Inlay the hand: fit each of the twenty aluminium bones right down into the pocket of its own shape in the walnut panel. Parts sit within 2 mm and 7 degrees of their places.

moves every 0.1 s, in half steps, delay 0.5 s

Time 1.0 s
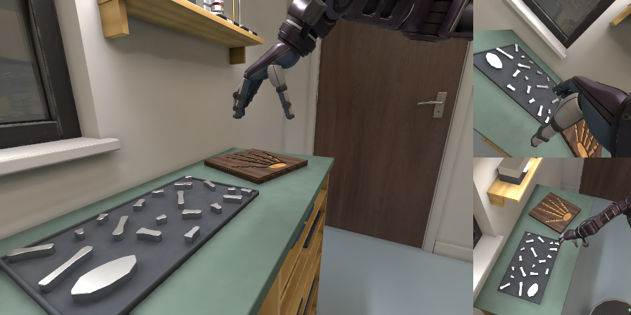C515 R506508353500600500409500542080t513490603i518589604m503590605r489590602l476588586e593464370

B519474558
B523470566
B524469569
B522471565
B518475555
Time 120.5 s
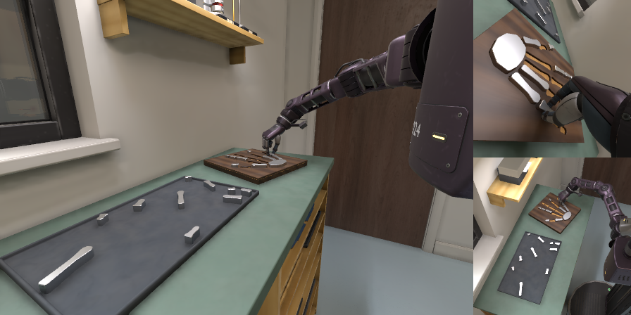C515 R531556472494598517405499467004t513526605i513548607m505536558r492534552l482534547e586490421

R490466492i500497500m500500502
R478462482500502500500i500494501r500500501
R456466466500504500500r500500501
R434476450500506500500t499501500
R410486431500508500500i500499500
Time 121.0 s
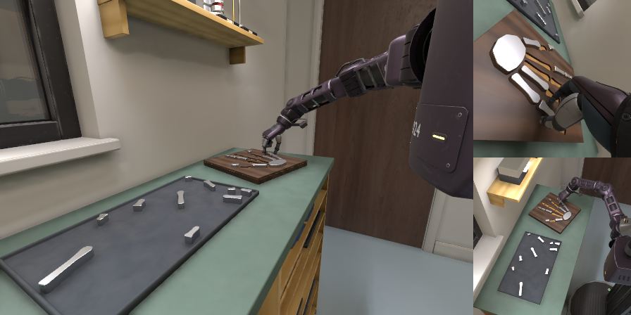C515 R531555472494598517405500467021t513517605i513564605m505536560r492534553l482534548e586489421

R397494417498510500500i500499500
R391498408498512500500
R395500408500512500500
R398500405500512500500
R402498404500512502500
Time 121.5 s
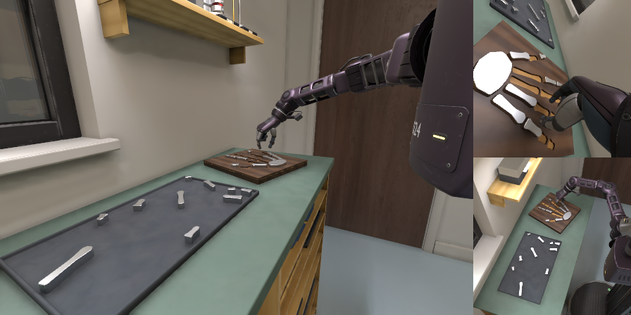C515 R523548466494598517405500470017t513518604i513561605m506536562r492534555l482533550e589487420

R406498401498512502500
R409498398498510500500
R414500400500510500500
R417498397500512500500
R421498394500512500500e408488480
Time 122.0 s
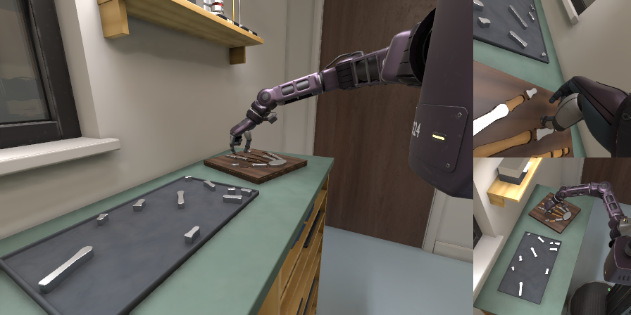C515 R497547444496598517402500479016t512519604i513560605m506536562r492534555l482533550e580485421

R424498393498512500500e409488474
R428500390498512500500
R431500388500512502500
R433498387500512502500
R437498386500512500500e409502448
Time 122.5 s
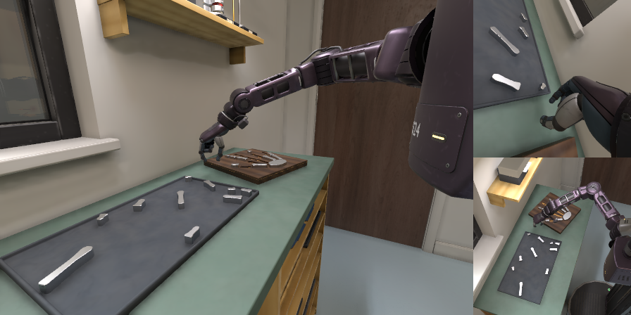C515 R475547419498598518401500488016t512519604i513560605m506536562r492534555l482533550e561481420

R441498384500512500500e410502439
R444498381500512500500e414502432
R448498378500512500500e419506425
R452498377500512500500e421510416
R455498375500510502500e428508411
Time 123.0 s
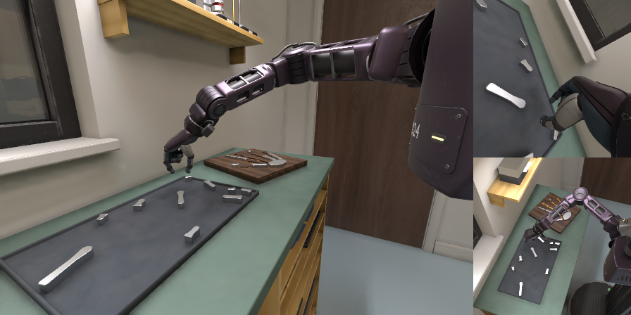C515 R457547392499598518400500498016t512519604i513560605m506536562r492534555l482533550e538481411

R459502374500510502500e432510402
R463512371500510500500e439516392
R467526372500512500500
R474534387500510500500
R479530408500508502500e476550415
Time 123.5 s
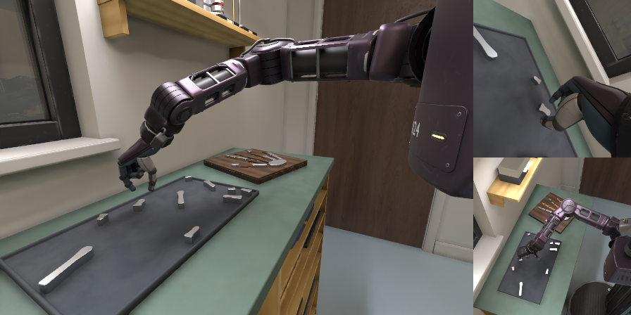C515 R443547362502598517400501508016t512519604i513560605m506536562r492534555l482533550e516482393

R489524439e489552445
R494518462e497546468
R499510484
hold
R502500498500502500500
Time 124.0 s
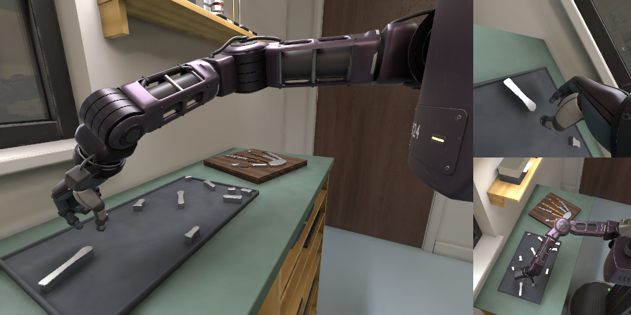C515 R434552331504598517402501518016t512519604i513560605m506536562r492534555l482533550e502488366

hold
hold
hold
hold
hold
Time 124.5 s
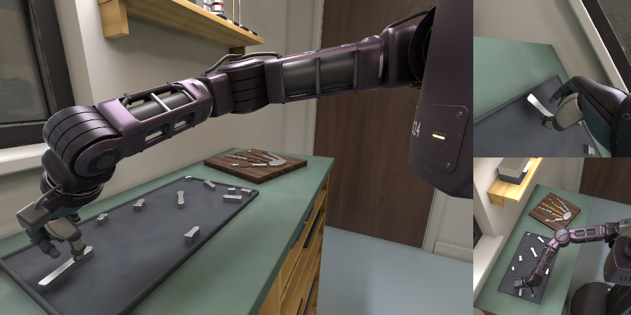C515 R432556322503599517402500519016t512519604i513560605m506536562r492534555l482533550e501496358

R502498500
hold
R502498500
R502498500
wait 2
R502510500t500504500i500495500
R502520500
R502520498t500504500i500495500e504526497
R502512498t500504500i500494500e504524499
R502506500i500495500
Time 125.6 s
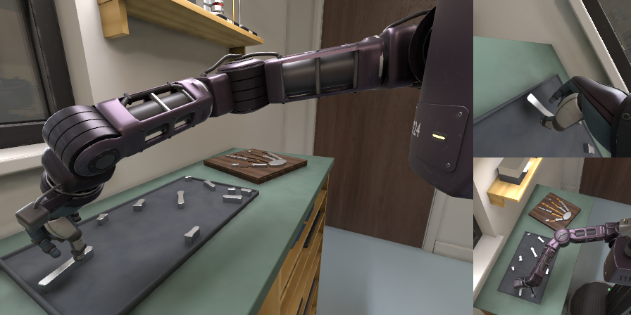C515 R432556322504599517402500520016t512519604i513560605m506536562r492534555l482533550e501496357

Rt500503500i501494500
Rt500503500i501494500
Rt500504500i501494500
Rt500504500i501494500
R500496498t500503499i500496498
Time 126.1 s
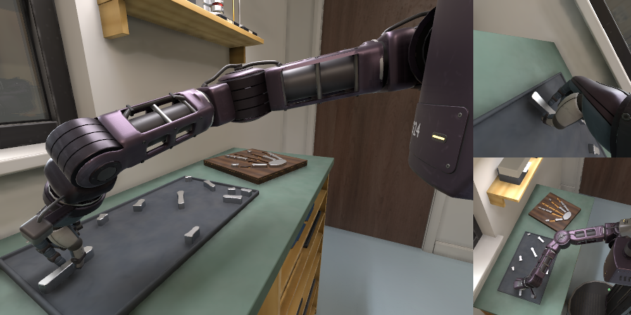C515 R432559322504599517402501520008t513524604i513553606m506536562r492534555l482533550e501500357

R500488498t501504499i501495498m500500498r500500498l500500499
R502478500l500500498
R504466509500498500500m500500497r500500498
R505462522500494500500r500500498l500500498
R508460547500488500500e510466557
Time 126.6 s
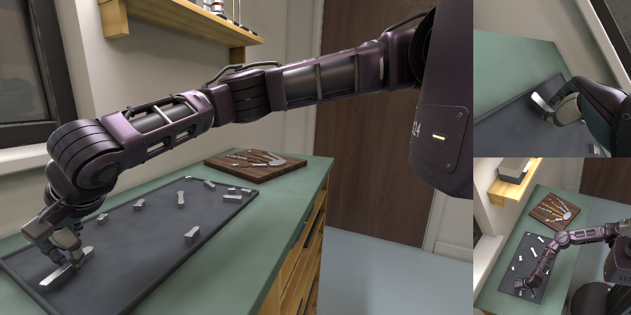C515 R432559322504599517402500520003t513526605i514548607m506536562r492534555l482533550e501500357

R513462571500484500500m500500498r500501498l500501499e521462581
R522464597500480500500e536466605
R528468613500476500500
R533476620500472500500
R537486619500472500500
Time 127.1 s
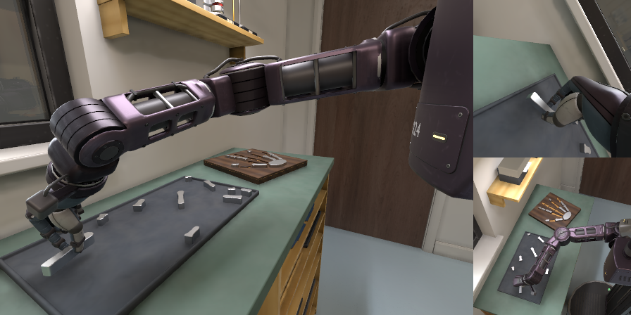C515 R433553325503599517402500518003t513526605i514547606m506536559r492534553l482533547e502497361

R543494618500472500500
R547496615500474500500
R552498612500474498500
R558500609500472498500
R563500607500472500500
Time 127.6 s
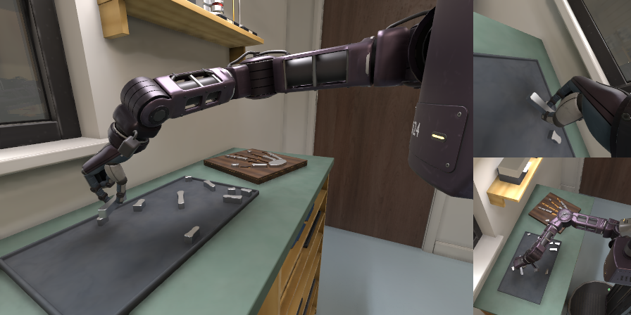C515 R438546352499599517400500497003t513526605i514547606m506536557r492535551l482534547e511490385

R567498606500472500500e591494552
R571498604500472500500e587492543
R575498603502472500500
R582500599502472500500
R586498596500472500500
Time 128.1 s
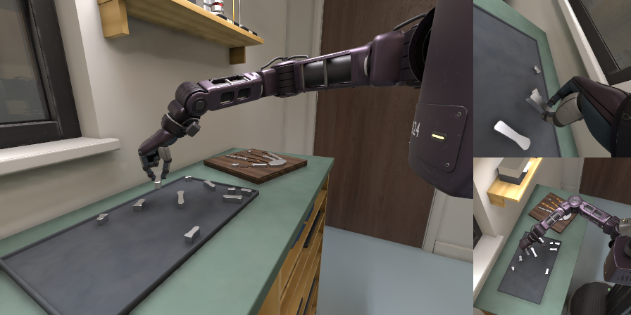C515 R451545381496599516403500474003t513526605i514547606m506536557r492535551l482534547e532490407

R592498597500472500500
R595498594502472498500
R601498591502470498500
R605500590500470500500
R610504587500472500500
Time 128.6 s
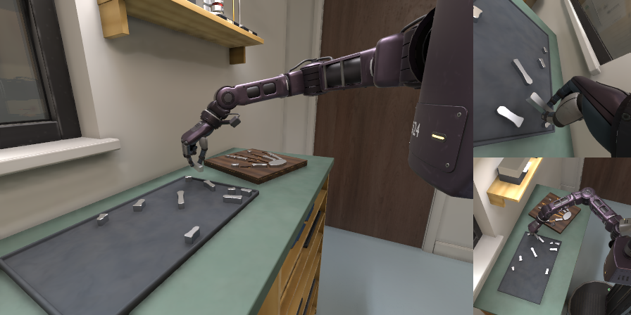C515 R469545407492599515412500452003t513526605i514547606m506536557r492535551l482534547e555489418

R611508583502474500500
R601518571502476500500
R583528556500480500500e513500501
R555526538500486500500e502502500
R533518522502492500500
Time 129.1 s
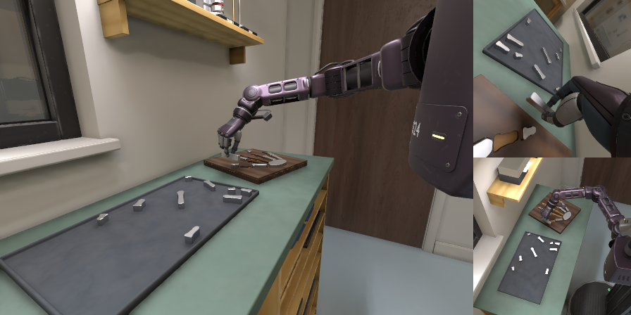C515 R494545432488599512426499432003t513526605i514547606m506536557r492535551l482534547e574491421

R516510509502496498500
hold
R502500498
R500500498
hold
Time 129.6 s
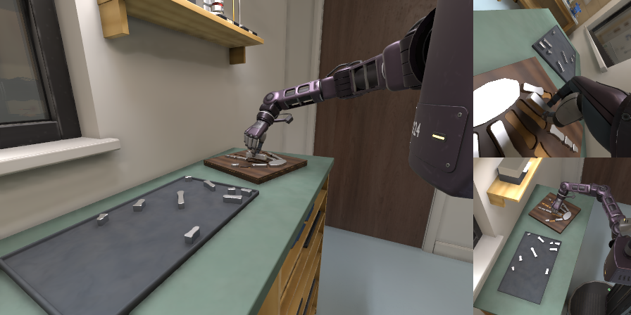C515 R514550447486598510439499421003t513526605i514547606m506536557r492535551l482534547e581492421

Ri500497499l500500499
hold
hold
hold
hold
R499498496
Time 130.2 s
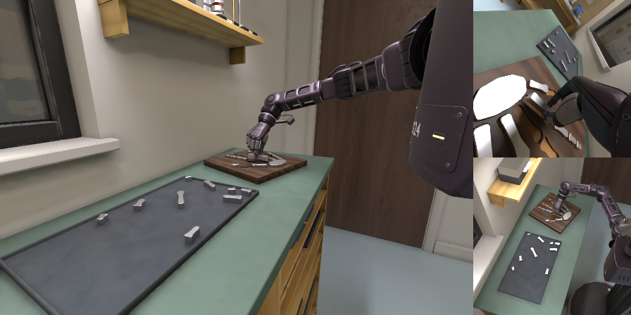C515 R515552448487599510440500420003t513526605i514547606m506536557r492535551l482534547e581492421

hold
hold
hold
R499508496507504503500
R499516496509508504500
R501518496507506503500
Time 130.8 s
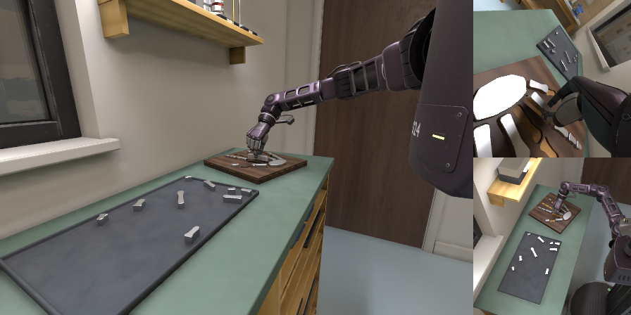C515 R515552448487599510440500420003t513526605i514548606m506536557r492535551l482534546e581492421

R499514496
R499510496
R500506498
hold
R500500498
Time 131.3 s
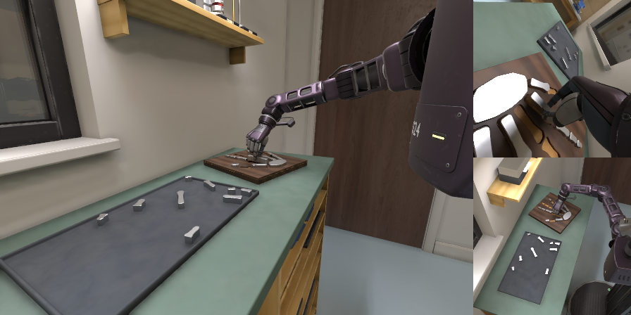C515 R515554447486598514437502422003t513526605i514548606m506536557r492535551l482534546e583492421

hold
hold
hold
hold
hold
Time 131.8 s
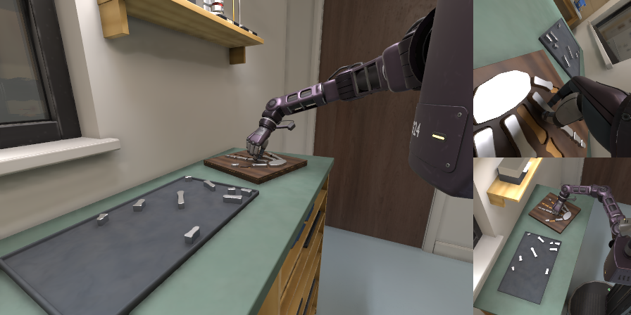C515 R515556447485598515437502423003t513526605i514548606m506536557r492535551l482534546e583493421

R498498498
hold
R500498498
hold
hold
R500500498t500502499i500498499
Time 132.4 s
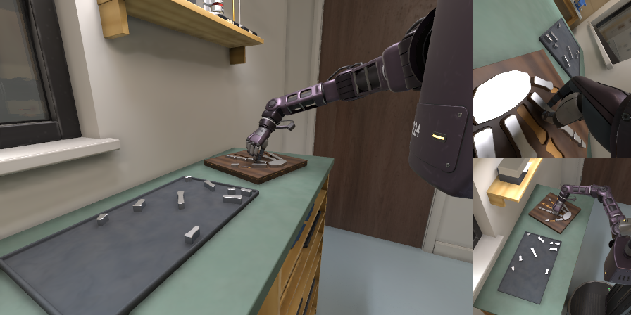C515 R515556447485598515437502423003t513526605i514548606m506536557r492535551l482534546e583493421

R500502498t500499500i500499500
Rt500498500i500502500
R500500498t500496500i500505500
R500498498t500490500i499514500m500500501r500500501l500500501
R500494498t500492500i499516499m500500502r500499502l500499502
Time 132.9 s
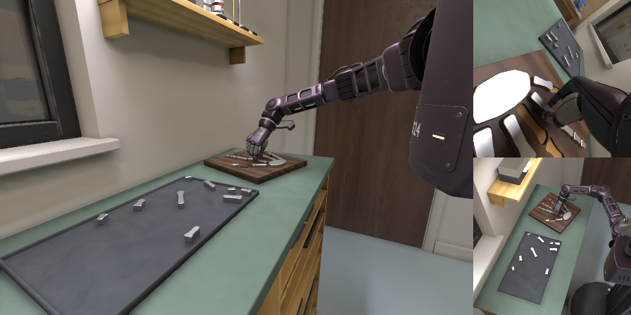C515 R515556447485598515437502423003t513526605i514548606m506536557r492535551l482534546e583493421

R500486498t500496500i499514499m500501503r500498503l500499503
R499476496t500501500i500504500r500499503
R492466491500502498500i500498501m500500503
R482462483497504496500l500500501
R461466469495508495500i500497500r500500501
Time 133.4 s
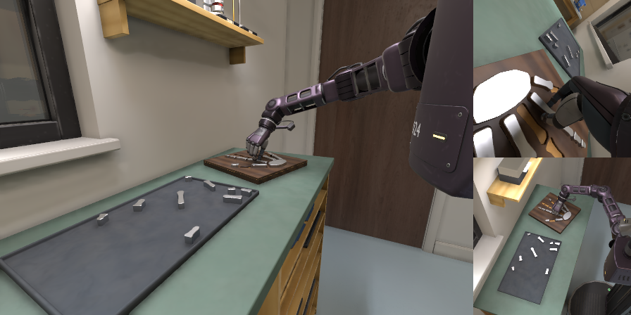C515 R515556448485598515437502423009t513522605i513551605m506536557r492535551l482534546e582493421

R442476455492512491500
R423486434487516488500l501500501
R414494420485518487500
R412498410483520485500e436498499
R415502405481520486500
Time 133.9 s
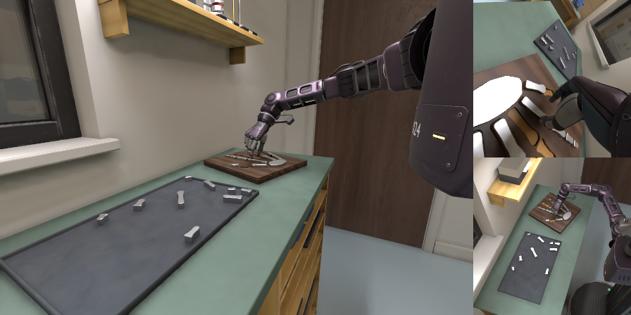C515 R513550446487598514436502423018t513519605i513561606m506537561r492534555l482533549e583492421

R419512398481520488500
R427526397481520488500
R442532408481518490500
R455532422484514493500
R470524445491510496500e472508492
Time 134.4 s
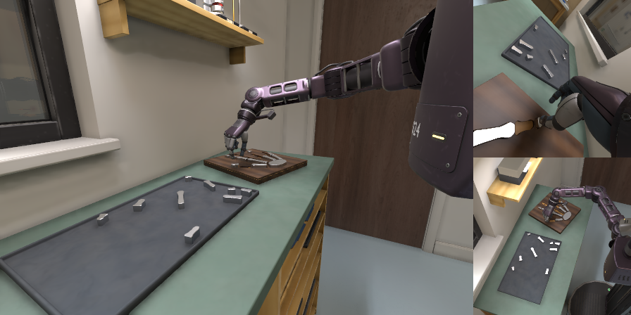C515 R495547430498600504426502433017t513519605i513560605m506536562r492534555l482533550e572492421

R482518465495506497500
R492508483
hold
R502498498
hold
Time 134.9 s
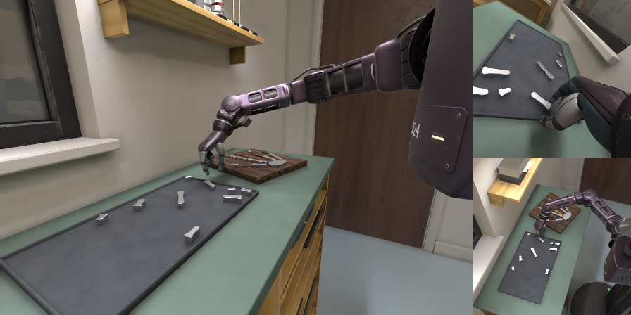C515 R479553406508599488417500445017t513519605i513560605m506536562r492534555l483533550e557495418

hold
hold
R502510498t500506500i500495500
R502520498
R502522498i500495500
R500512498t500505500i500495500
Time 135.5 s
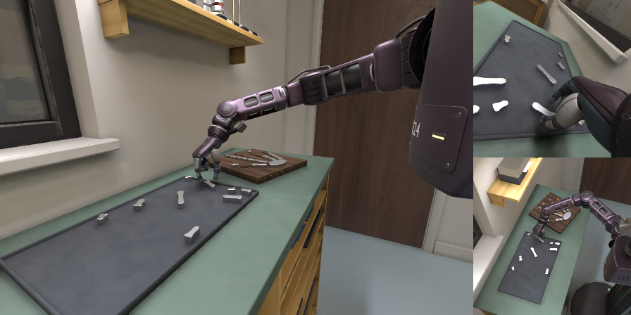C515 R477556402509599486415500447017t513519605i513560605m506536562r492534555l483533550e555496418

Rt500505500i500495500
Rt500505500i501495500
Rt500505500i501494500
hold
Rt500504498i500496498r500500499l500500499
Rm500500498r500500498l500500498
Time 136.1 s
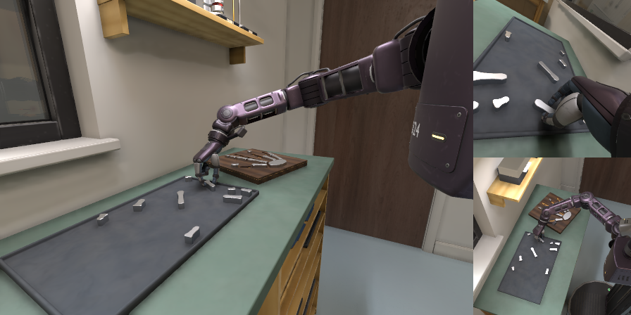C515 R477559402509599486415500447008t513525605i513555605m506536562r492534555l483533550e554497417

R502490498
R502478500500502500500m500500497r500500498l500500498
R503466504500506500500
R504460509500514500500
R506458521500526500500m500500499r499501499l500501499
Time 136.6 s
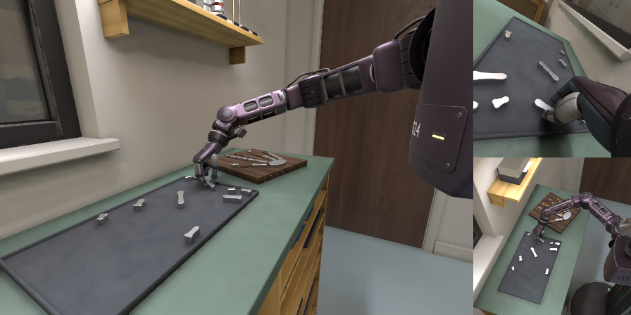C515 R477559401509599486415500447002t513528605i513550606m506537562r492534555l483533550e554497417

R512460536500540500500
R519464549500556500500e550472512
R522468557500568500500e560466512
R525478560500572502500
R525486560500572502500
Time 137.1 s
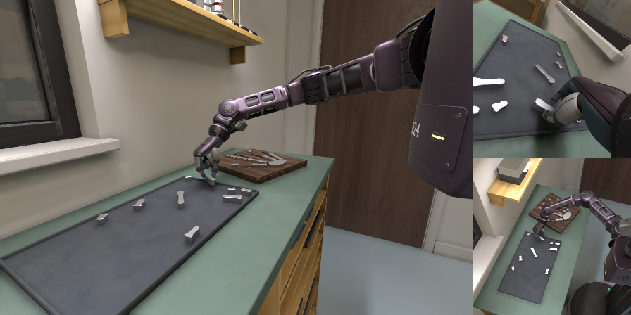C515 R477554403509599485413500451002t513529604i513550605m506537559r492534553l482533547e556495418

R524492558500574500500
R524496556500574500500
R526498556500574500500
R528498555500574500500
R530500553500574500500
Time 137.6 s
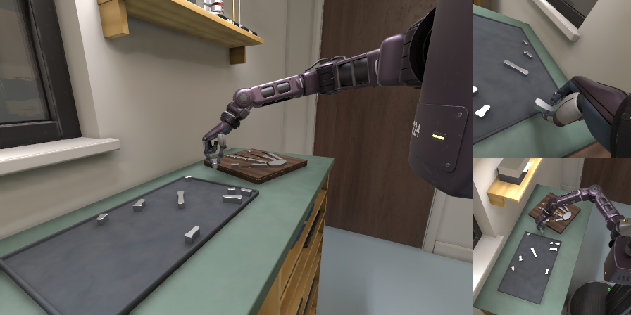C515 R481546415501599483400500497002t513529604i513551605m506537558r491534552l482534547e568488421

R530498553500574500500
R529498551500574500500
R529498551500574500500e488498501
R531500549502574500500e482492502
R530500547502572500500e479496498
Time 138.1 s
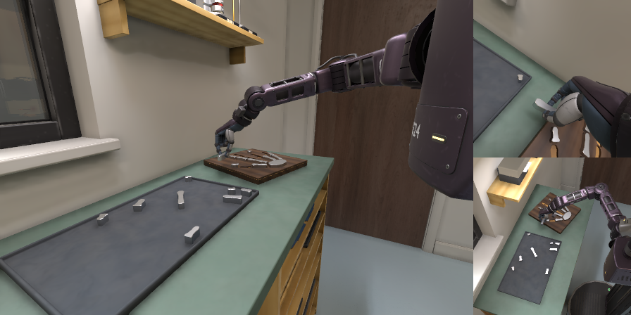C515 R487545430491599486417500556002t513529604i513551605m506537558r491534552l482534547e577487421

R532498544500572500500e475502499
R534498544500572500500e473502499
R533500542500572498500e465496499
R533502542500572498500
R533504540500574498500
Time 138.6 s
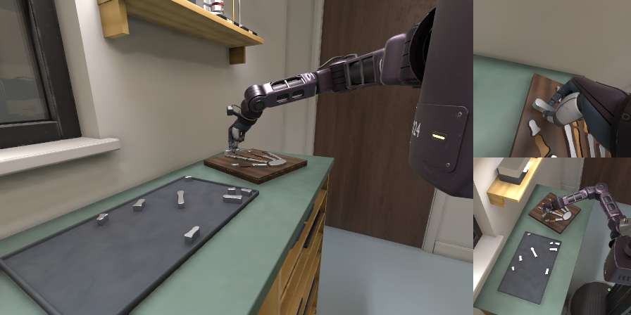C515 R494545444484599494468500595002t513529604i513551605m506537558r491534552l482534547e576487421

R535506540502572500500e438448488
R532512536504562499500e442464488
R526524527502550500500e453496489
R518526517500534500500e464512493
R510520508500520500500e476510495
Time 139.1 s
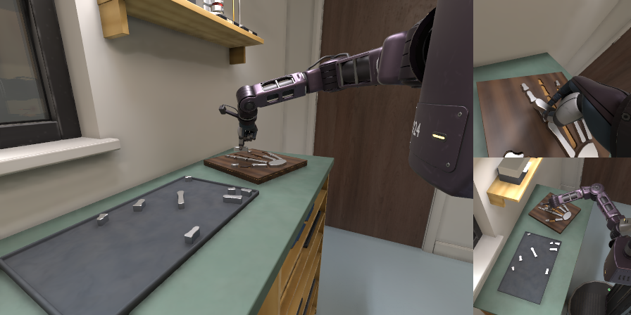C515 R502545455483599503523501597002t513529604i513551605m506537558r491534552l482534547e568486421

R507508503e491504498
R504502499500502500500
hold
hold
hold
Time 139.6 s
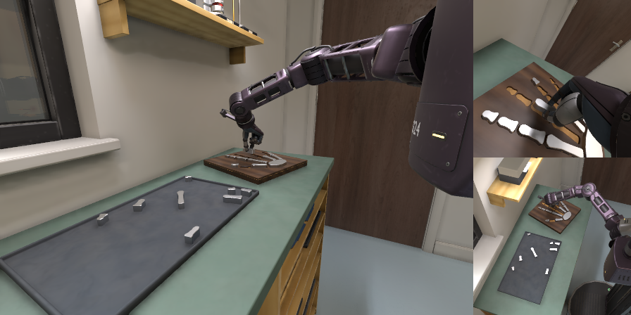C515 R509550465488599512572500570002t513529604i513551605m506537558r491534552l482534547e556481418

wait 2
R499508496500504500500
R499518496500506500500t501504499
R499520496
R499514496
R502508498
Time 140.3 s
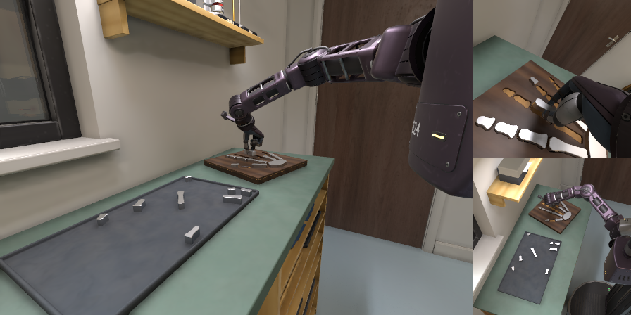C515 R510552466488599512574500567002t513529604i513551605m506537558r491534552l482534547e554481418

R502506498
hold
hold
hold
hold
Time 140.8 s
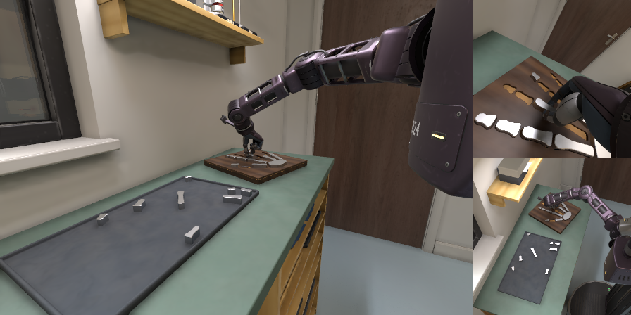C515 R510555465489599512576500565002t513529604i513551605m506537558r491534552l482534547e552483418

hold
hold
R502500498
hold
hold
hold
hold
hold
R501500496
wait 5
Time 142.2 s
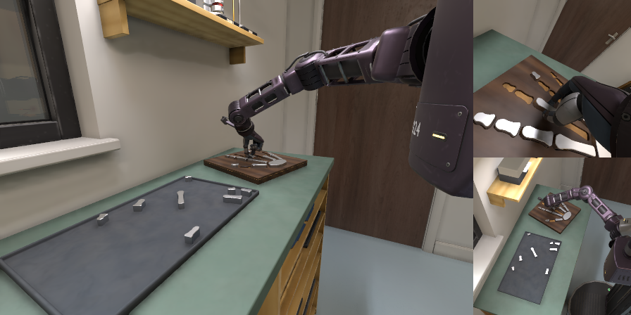C515 R510556465489599512576500565002t513529604i513551605m506537558r491534552l482534547e552484418

hold
Rt500502500i500498500
R502500498t500501500i500499500
Rt500498500i500502500
Rt500495500i500504500
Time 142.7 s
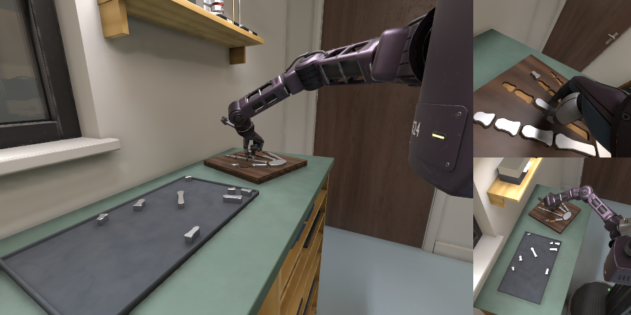C515 R510557465489599512576500565002t513529604i513551605m506537558r491534552l482534547e553484418

R502498498t500491500i500508500m500500501r500500501l500500501
R502494498t500490500i500509500m500500502r500500502
R502486498t499491500i499508500r500499502l500499502
R499476496t500497500i500502500m500500502r500500502l501499502
R494466489502494500500m500500502
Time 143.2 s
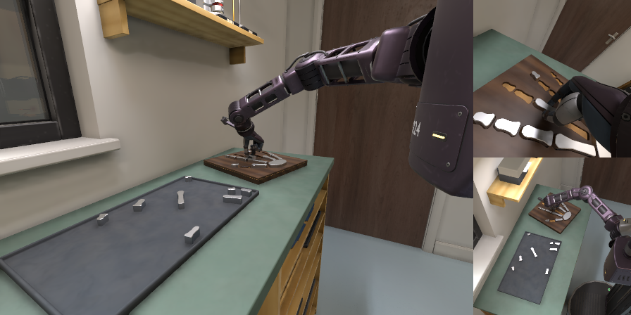C515 R510557465489599512576500565003t513528604i513552605m506537558r491534552l482534547e553484418

R485462479502488500500t500501500r500500501e506474501
R471464461502476500500t500501500i500499500r500500501l500500501e508466498
R455472442500462502500
R439484423501448504500
R430494408501438504500
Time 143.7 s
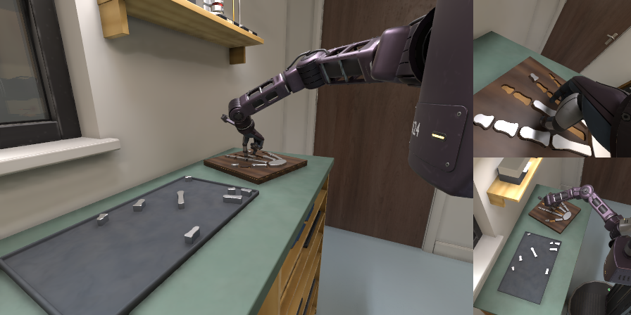C515 R510554465489599512576500565018t513518604i513561605m506537561r491534554l482533549e554483418

R424498401503434504500e491488496
R421498398501432504500e480484492
R419498398501432506500
R420500400499434506500
R422500402499434506500e478514494
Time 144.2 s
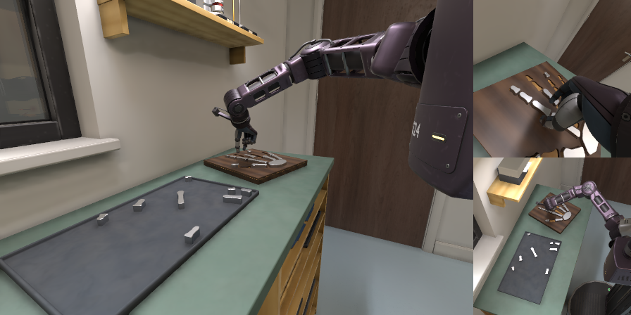C515 R500547452484598510552500585017t513519604i513560605m506537562r491534555l482533550e556477418

R420500400499432504500e476524495
R420498402499432504500e474524493
R420498400497432505500e465516487
R420498402497432505500e459506482
R420500400497432505500e454502477
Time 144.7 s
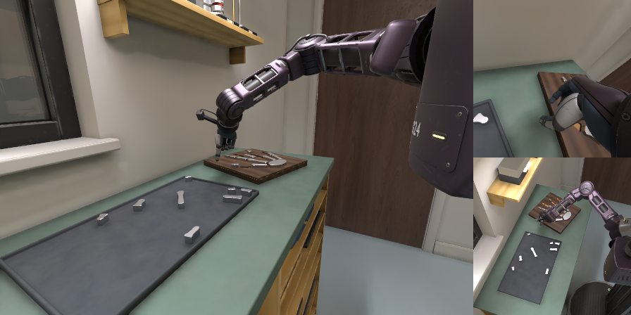C515 R480547426478597500497500600016t513519604i513560605m506537562r491534555l482533550e550474416

R418498403495434505500e449500472
R418500403495434505500e442504465
R418498403495434503500e436502456
R418502403495434503500e430508447
R419510407495436503500e428520439
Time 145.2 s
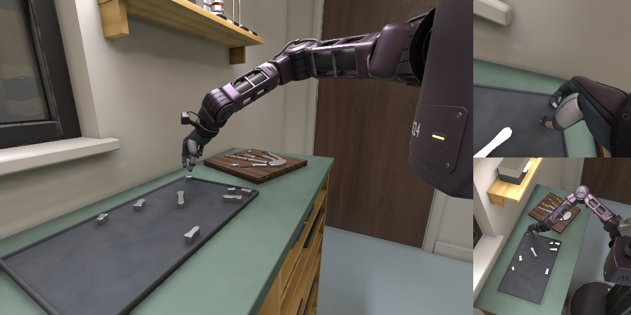C515 R462547404479597486446500584016t513519604i513560605m506537562r491534555l482533550e542478413

R422520410496440503500e434548438
R430528421496446503500e445578440
R441530433496454503500e450588437
R457528450496466503500
R472520465496478501500
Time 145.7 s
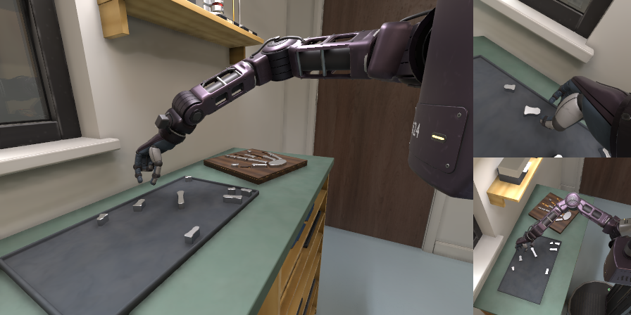C515 R440548376490595471407501536016t513519604i513560605m506537562r491534555l482533550e526478403

R488512480498488500500
hold
hold
hold
hold
